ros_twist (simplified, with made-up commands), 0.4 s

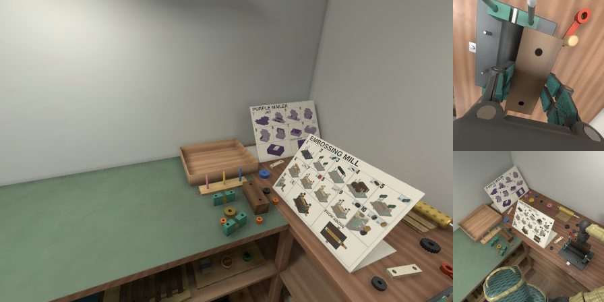R 617 -386 124, -2 0 -100, 80 -60 -1, 59. Base. Camera 127 49 598, 74 48 -47, 55 -84 0

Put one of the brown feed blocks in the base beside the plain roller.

twist: {linear: {x: 0.001, y: -0.001, z: -0.024}, angular: {x: 0.00, y: 0.00, z: 0.00}}
gripper: {position: 0.047}
cmd_vel: {linear: {x: 0.000, y: 0.000}, angular: {z: 0.000}}
